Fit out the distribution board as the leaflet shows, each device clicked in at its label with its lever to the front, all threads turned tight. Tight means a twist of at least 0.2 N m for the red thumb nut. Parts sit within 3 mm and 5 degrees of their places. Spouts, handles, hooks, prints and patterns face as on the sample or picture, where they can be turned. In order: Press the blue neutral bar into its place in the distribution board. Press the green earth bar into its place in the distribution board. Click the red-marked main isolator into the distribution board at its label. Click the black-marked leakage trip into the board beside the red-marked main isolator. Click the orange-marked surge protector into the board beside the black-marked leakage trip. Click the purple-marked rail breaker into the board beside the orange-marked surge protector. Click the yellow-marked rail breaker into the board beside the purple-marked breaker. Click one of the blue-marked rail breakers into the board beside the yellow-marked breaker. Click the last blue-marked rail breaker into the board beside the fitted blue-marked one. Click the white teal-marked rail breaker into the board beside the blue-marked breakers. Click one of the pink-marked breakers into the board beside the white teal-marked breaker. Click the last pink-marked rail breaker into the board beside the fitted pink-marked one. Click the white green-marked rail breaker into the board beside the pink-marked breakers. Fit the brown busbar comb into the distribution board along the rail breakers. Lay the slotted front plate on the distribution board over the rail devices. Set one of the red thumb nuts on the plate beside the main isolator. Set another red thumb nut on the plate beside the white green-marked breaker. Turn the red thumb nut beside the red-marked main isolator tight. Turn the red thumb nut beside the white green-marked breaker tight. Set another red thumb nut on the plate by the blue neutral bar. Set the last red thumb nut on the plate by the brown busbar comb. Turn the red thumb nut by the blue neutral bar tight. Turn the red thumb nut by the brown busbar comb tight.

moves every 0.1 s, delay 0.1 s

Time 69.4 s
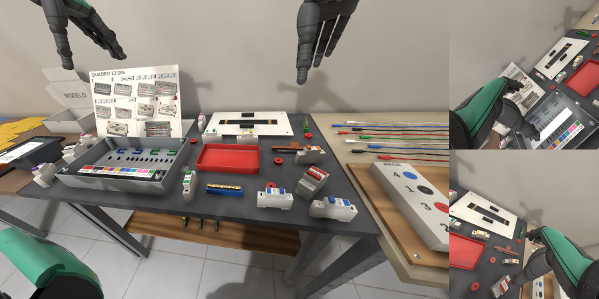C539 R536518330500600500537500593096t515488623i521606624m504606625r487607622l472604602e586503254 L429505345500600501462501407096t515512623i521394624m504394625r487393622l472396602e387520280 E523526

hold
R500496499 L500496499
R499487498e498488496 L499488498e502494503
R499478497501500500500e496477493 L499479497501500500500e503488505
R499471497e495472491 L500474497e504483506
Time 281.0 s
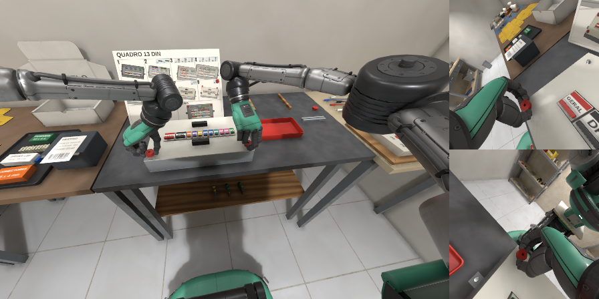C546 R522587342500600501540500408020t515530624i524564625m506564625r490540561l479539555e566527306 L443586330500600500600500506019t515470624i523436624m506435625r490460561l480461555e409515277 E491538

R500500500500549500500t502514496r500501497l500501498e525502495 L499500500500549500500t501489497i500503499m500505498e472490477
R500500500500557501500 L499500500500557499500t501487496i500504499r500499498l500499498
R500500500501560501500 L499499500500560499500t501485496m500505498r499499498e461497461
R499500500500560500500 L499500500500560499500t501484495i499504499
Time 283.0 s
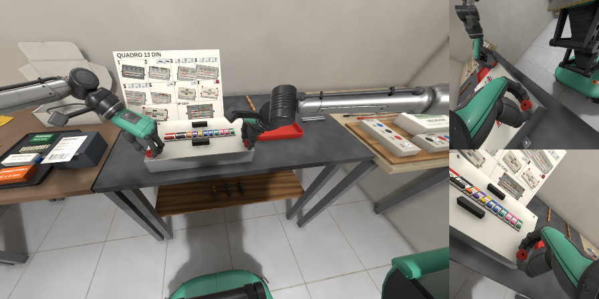C546 R522587342499600499505501600019t514530624i524564625m506564624r490543556l478542551e599518291 L443586330500600501408500538019t516470624i523436625m506435625r490457556l478458551e394531269 E491538

R500500500500560499500e449495530 L500499500500560500500e543493536
R500500500500561499500 L500499500500561501500
R500500500499558498500e453502520 L501499500500558501500
R499500499499549498500e457493513 L501499500499548501500
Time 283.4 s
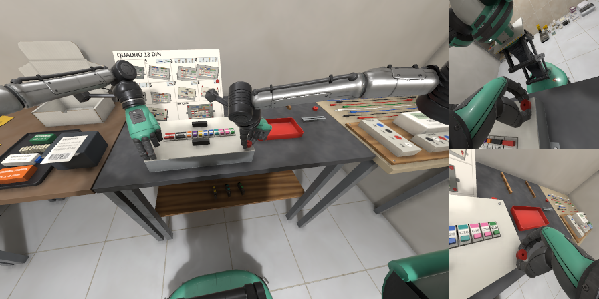C546 R522587342498600501573501568019t514529624i524563625m506564624r490543556l478542551e584518300 L443587330501600501461499592019t514470624i523436625m506435625r490457556l478458551e407529279 E491538

R499499499499536499500t503510498i499497499m500496499e467486506 L500498500499536501500t500490497i500503499m500505498e516493508
R499499499499520499500t501503500i500499500m500499500 L500498500500519501500t500497500i500501500m500501500
Rt500499500i500501500m500500499 L500498499500506502500t500501500i500499500m500499500
R500500499499501500500t500498500i500501500m500501500 L500499499t500501500i500499500m500499500
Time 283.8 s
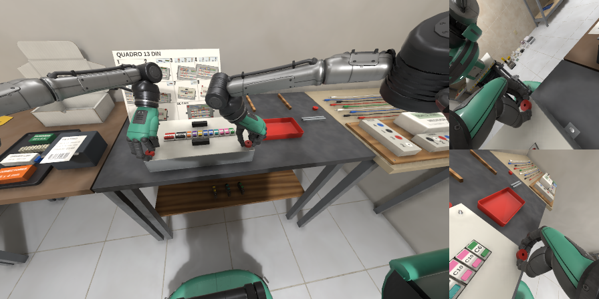C546 R522587342500600501598500521021t514529624i524564625m506565625r490543556l478542551e571514303 L443586330501600500514500599021t514471624i524436625m506435626r490457556l478458551e414527282 E491538

Rt500498500i500502500m500502500 Lt500501500i500498500m500498500
Rt501498500i500502500m500502500 L500500500500500500500t500502500i500497500m500497500
Rt501496500i500505500m500505500r500499502l500499501 Lt500505500i500495500m500495500r500501502l500501501
Rt501496500m500504500r500498504l500498504 Lr500503503l500502504
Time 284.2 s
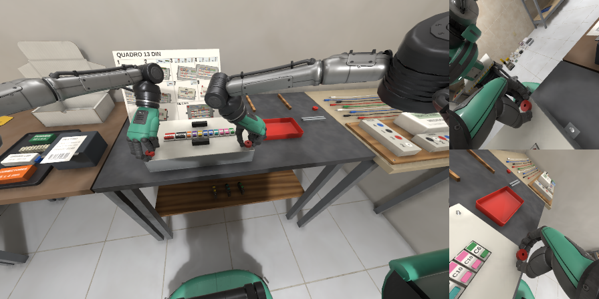C546 R522587342499600501598501521025t514527624i524567625m506567625r490543556l478542551e571514303 L442586330500600500514500599026t514473624i524433625m506432626r490457556l478458551e414527282 E491538

Rl501497504 Lt501503500r500504505l501503504
Ri500502500r500499506l501498505 Li500498501r500501506l501501505
Rt500499500 Lr500500505
Rr500500504 Li500499500r500500503l500500503
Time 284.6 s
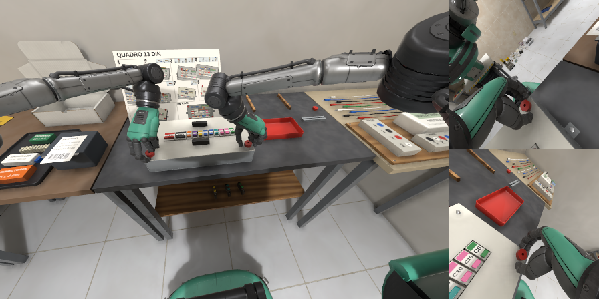C546 R522587341499600500598500521032t515523624i524571625m506571625r490541560l478539555e571514303 L443586330500600500514500599033t515477624i524430625m506429626r490460561l478461555e414527283 E491538

Rl500500502 Lr500500502l501501502
Rr500500502 Lr500500502l500500502
Rr500500502l500500502 Lr500500502
R500499500500497500500t501498500i500501500m500502500 L500499500500497500500t500502500i500498500m500499500l500500501
R500498500500485500500 L500498500500485500500
